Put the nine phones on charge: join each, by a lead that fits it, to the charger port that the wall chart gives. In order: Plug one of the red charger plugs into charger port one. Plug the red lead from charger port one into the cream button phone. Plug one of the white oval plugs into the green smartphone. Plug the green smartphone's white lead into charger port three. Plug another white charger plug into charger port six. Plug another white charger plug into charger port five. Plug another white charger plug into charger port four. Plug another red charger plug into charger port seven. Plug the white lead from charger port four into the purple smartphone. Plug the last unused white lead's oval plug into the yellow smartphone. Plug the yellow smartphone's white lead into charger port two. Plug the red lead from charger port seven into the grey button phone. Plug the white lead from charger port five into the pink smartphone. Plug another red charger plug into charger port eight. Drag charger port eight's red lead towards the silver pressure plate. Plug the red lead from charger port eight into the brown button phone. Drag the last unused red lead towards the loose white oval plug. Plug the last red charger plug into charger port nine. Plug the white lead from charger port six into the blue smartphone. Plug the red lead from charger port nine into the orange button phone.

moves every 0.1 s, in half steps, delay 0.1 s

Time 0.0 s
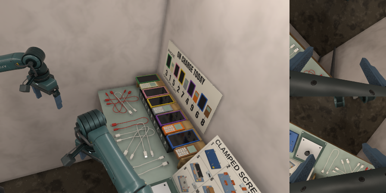C542 R475651328500600500411500546110e516608267 L412649396501600500411501546110e339612382

hold
B502501497
B505503488
B511506476
B517508465
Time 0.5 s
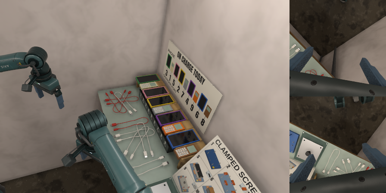C542 R476651328500600501412500548110e516608266 L415649397501600500412501548110e341612384

B522510455
B526512445
B529514438
B532516431
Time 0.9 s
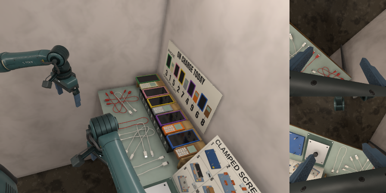C542 R485651325500600501420500560110e515608259 L434649403501600500420501561110e357612400

B535516427
B536516425
B537516424
B536516425
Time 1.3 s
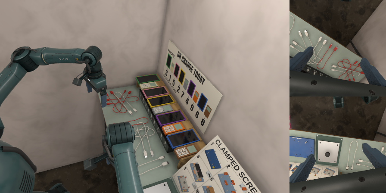C542 R497651318500600501438500579110e509608245 L468649406501600500439501579110e397612424

B534516429
B531515434
B528513440
B524511449
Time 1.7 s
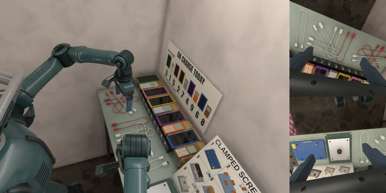C542 R506651310500600500456500590110e502608236 L496649402501600500456501590110e430612435

B520510458
B515508467
B509505478
B504502490
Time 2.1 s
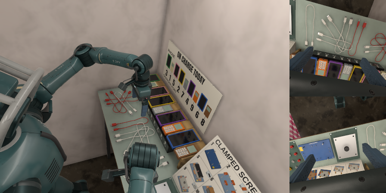C542 R510651306500600500466500594110e498608232 L509649398500600500466501594110e447612437

hold
hold
hold
hold
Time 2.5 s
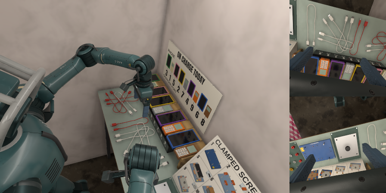C542 R510651305500600500466500594110e498608232 L510649398501600500466501594110e447612437

hold
L500500497
L502502493496498499500
L502502484490496498500
L502504479486492497500
L502504468480490497500e494502506
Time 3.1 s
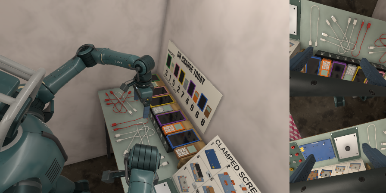C542 R510651305500600500466500594110e498608232 L510649395502600493463507593110e447614438

L504502458475486497500e493502507
L504498449469482497500e493510510
L504494443462480498500e491512511
L504488438456476501500e490514513
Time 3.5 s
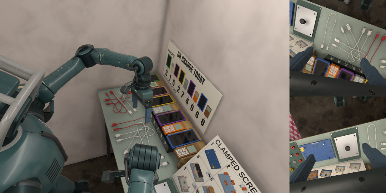C542 R510651305500600500466500594110e498608232 L510649385506596474454525585110e446614439

L503480431452470502500e488514514
L501468429448466506500e486518517
L501456429442464512500e483516517
L503446434436462517500e483516517
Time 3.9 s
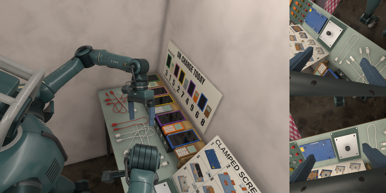C542 R510651305500600500466500594110e498608232 L511642368513577438432553551110e443618443

L505434439432460524500e483520517
L508422448429458530500e484522515
L512412461424456537500e480522517
L516408479421456545500e476518518
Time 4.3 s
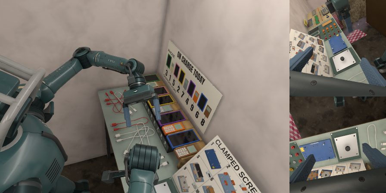C542 R510651305500600500466500594110e498608232 L513625357525539411412546496110e438622447

L523406498417458552500e476522518
L531410515416460557500e477524517
L539418535413460562500e480524514
L544428552410462568500e476520515
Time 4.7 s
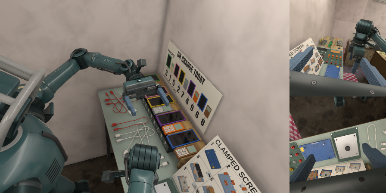C542 R510651305500600500466500594110e498608232 L518607358543501410410496457110e435625450

L547446566408464569500e479518512
L551468579407466571500e480518511
L552490589404468573500
L549516591405468575500
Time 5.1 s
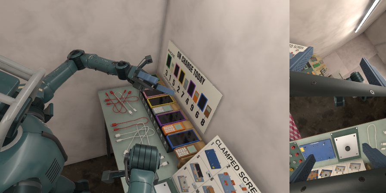C542 R510651305500600500466500594110e498608232 L530597377576476440452416473110e429630453

L542540590405468575500
L531562587408466572500
L518580580413464571500
L503596572415462571500e486504505
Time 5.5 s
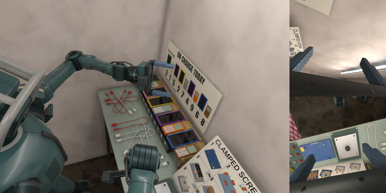C542 R510651305500600500466500594110e498608232 L537608394595492470501404528110e427631454

L488606559421460568500e486498505
L472612549427458565500
L455614540432456565500
L441610532441456563500
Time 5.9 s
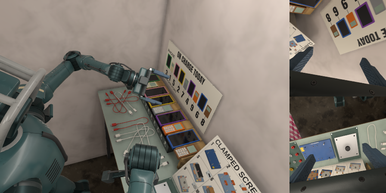C542 R510651305500600500466500594110e497609232 L532635407592539495524452584110e423633455

L430600520451456559500
L423590513458458557500
L418580510464460555500
L416568508471462550500
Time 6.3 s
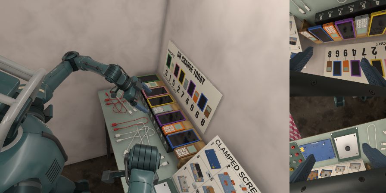C542 R510651305500600500466500594110e497609232 L517654410571571502509488599110e422634456

L417558503479464548500
L421546501484468544500
L426536502488472539500
L432526502491476534500
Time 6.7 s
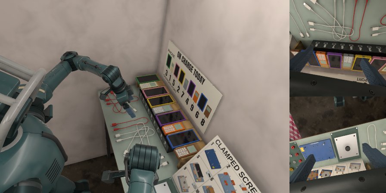C542 R510651305500600500466500594110e497609232 L499666412541591504484503599110e420634456

L442518500495480527500
L453514501497484523500
L465510501498488518500
L474506502500492514500
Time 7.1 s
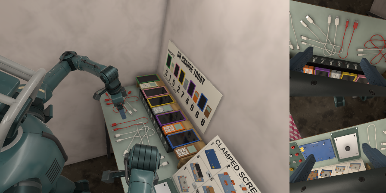C542 R510651305500600500466500594110e497609232 L486670412522597506469502595110e419634457

L484502501500496508500
hold
hold
hold
L501506513500496500495
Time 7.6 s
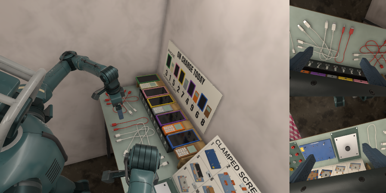C542 R510651305500600500466500594110e497609232 L484670412516598506466500594110e419634457

L502512528501490499480
L506524558501482496500
L508534584501476496476
L508538595503474494500
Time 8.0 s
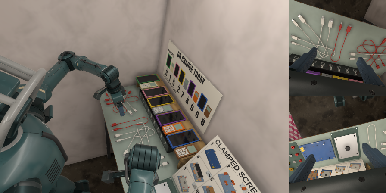C542 R510651305500600500466500594110e497609232 L485673419517598508459500591090e415636457

L510540599504470493476
L508540598504470496500
L510540599504470496476
L511540601506470494500
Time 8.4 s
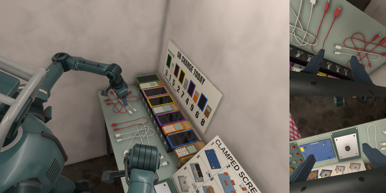C542 R510651305500600500466500594110e497609232 L487683443518597514438500578053e405639459

L510538599506470494480
L510538599506472494500
L511538598506472494500
L510540596506470497500
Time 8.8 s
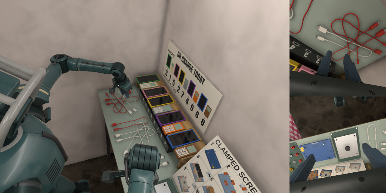C542 R510651305500600500466500594110e497609232 L489691463518596521423500564028e404641459

L511540595506470497500e523506498
L511538598507472496500
L511534592507474496500
L507526565506480497500
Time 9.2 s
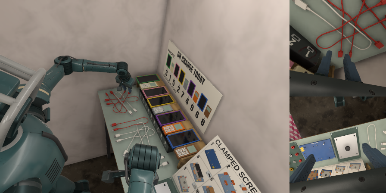C542 R510651305500600500466500594110e498608232 L492700484514595528411500546028e409643458

L506514535503488497500
L505504514
hold
L501500501
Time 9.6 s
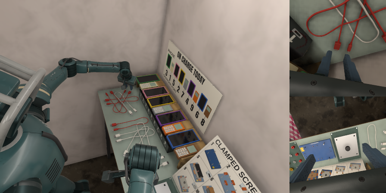C542 R510651305500600500466500594110e498608232 L493704494512594532407500536028e413645457

hold
L501502499
L503508497503500500500
L504516499507500499500
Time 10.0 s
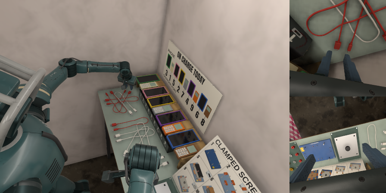C542 R510651305500600500466500594110e498608232 L493704494513594532407500536028e413645457

L503530500514498495500
L503542500519498493500
L501536499513500496500
L501524499
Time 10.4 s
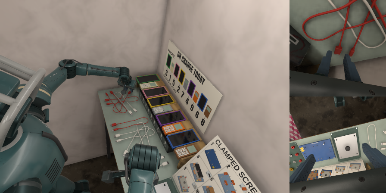C542 R510651305500600500466500594110e498608232 L494711494515590542406500535028e412648457

L500514500
L500508500
L500504500
hold
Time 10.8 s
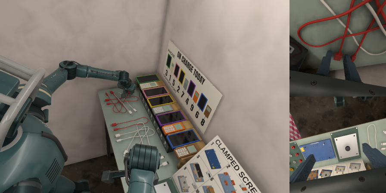C542 R510651305500600500466500594110e498608232 L494714494516589543406500535028e412649457

L500504500500500500479
hold
hold
hold
hold
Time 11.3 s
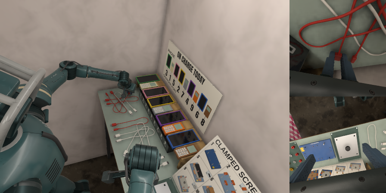C542 R510651305500600500466500594110e498608232 L494714494516589543407500536015e412649457

hold
L499498501
L501488499500502500500
L506468492500516500500
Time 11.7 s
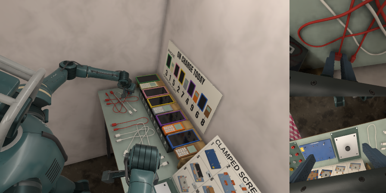C542 R510651305500600500466500594110e498608232 L494713494516589543407500536015e412649457

L506454480500534500500
L509456461500558500500e460474508
L517470439500576500500
L527492435499582501500
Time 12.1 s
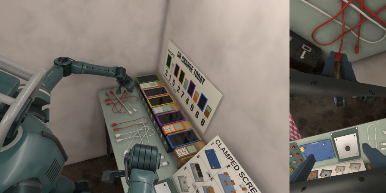C542 R510651305500600500466500594110e498608232 L496704485532589533429500571015e404644458

L534512443499578501500
L535522467500554500500
L530526491500526500500
L518518502500510500500
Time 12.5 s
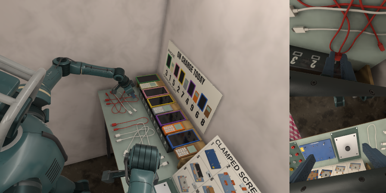C542 R510651305500600500466500594110e498608232 L503707478542589517463499593015e405645458

L508508503
L501504501
L500502500
hold
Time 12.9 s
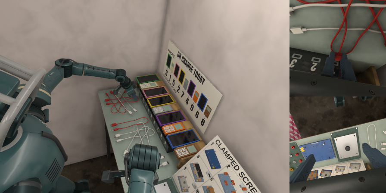C542 R510651305500600500466500594110e498608232 L505709478543589516465500594015e407647458

hold
hold
L503500500501500499500
L507498502503502497500
L508498500504502496500
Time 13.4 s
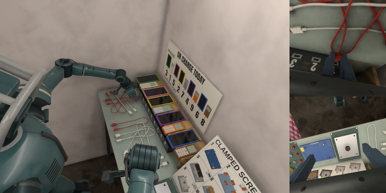C542 R510651305500600500466500594110e498608232 L505709478543589517465499594015e407647458

L510500502
L508500503
L510500504
L511500503
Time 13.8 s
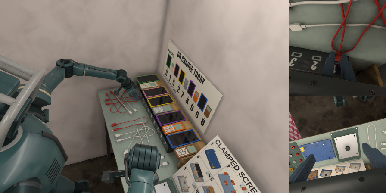C542 R510651305500600500466500594110e498608232 L507709478545588518466498594015e408647458

L511500503
L510500504501500499500
L513500504
L517500506
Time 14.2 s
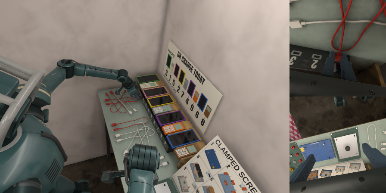C542 R509651305500600500466500594110e498608232 L508709479544588518466498594015e410648457

L517500506
L515500507
L518500507
hold
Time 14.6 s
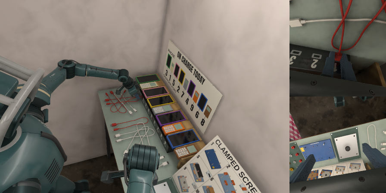C542 R509651305500600501466500594110e498608232 L509709479544588518466498594015e411648457

L514500506
hold
hold
L506500503501500499500
L500500500500500500512
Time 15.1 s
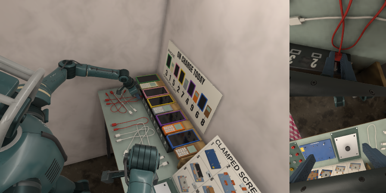C542 R509651305500600500466500594110e497608232 L510709479544588518466498594015e412648457

hold
hold
hold
hold
L497496500
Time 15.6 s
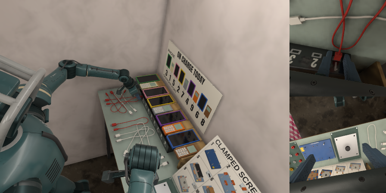C542 R510651305500600500466500594110e498608232 L510709479544588518466498594027e412648457

L493488498
L487468498499490501500
L480448502497478503497
L467436515496460504500
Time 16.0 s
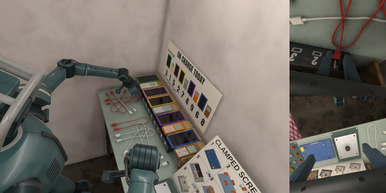C542 R510651305500600500466500594110e498608232 L508705479543588519463498593027e410647458

L453438529493442507500e493472504
L441452543491434508500e491476503
L434470555491432508500e490484501
L435492560491434506500
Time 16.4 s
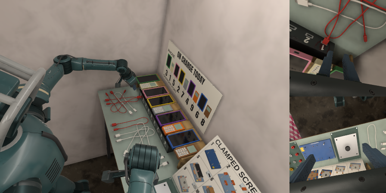C542 R510651305500600500466500594110e498608232 L496692487526592530425500566024e407641458

L440508556491438503500
L458514537494456503500
L478514521497476503500
L493508507499490501500
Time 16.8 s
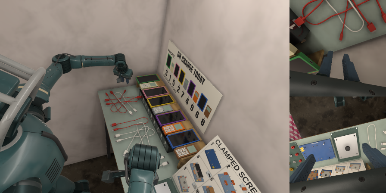C542 R510651305500600500466500594110e498608232 L485693497511594533405500532024e406641459

hold
hold
L501510499
L503522497500500500500
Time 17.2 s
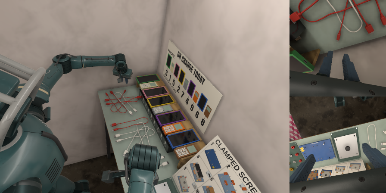C542 R510651305500600500466500594110e498608232 L485694498510594533404500529024e407641458

L503544497500498500500
L503562497
L503566497500498500500
L501560499501496499500
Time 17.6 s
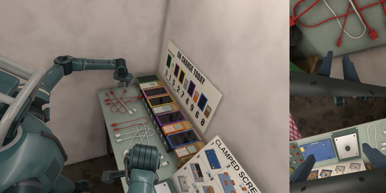C542 R510651305500600500466500594110e498608232 L485703497510594533404500528024e408644458

L500546500
L500530500500500500500
L500518500
L500508500
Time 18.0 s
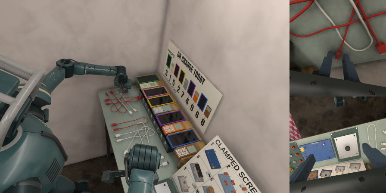C542 R510651305500600500466500594110e498608232 L486714497509594533404500527024e409648458

L500504500
hold
L500504500500500500476
hold
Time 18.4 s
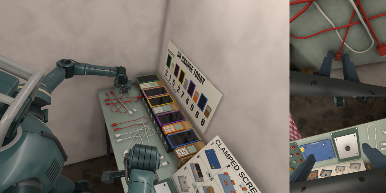C542 R510651305500600500466500594110e498608232 L486714497510594533404500527021e409648458

hold
hold
hold
hold
hold
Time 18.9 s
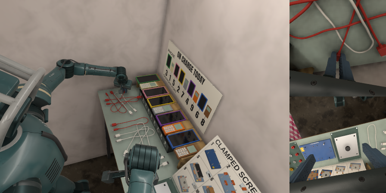C542 R510651305500600500466500594110e498608232 L486714497510594533404500527008e409648458

hold
L500498500
L501488499500502500500
L503464500501512499500
L503442497501526499500e481472507
L507426487500542500500e474472505
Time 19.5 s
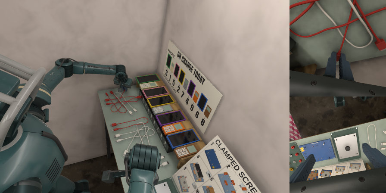C542 R510651305500600500466500594110e498608232 L486707496513594533407501537008e407644458

L516418476499558501500e479478504
L526428461499564501500e489480503
L540440450500566500500
L550468446501566501500
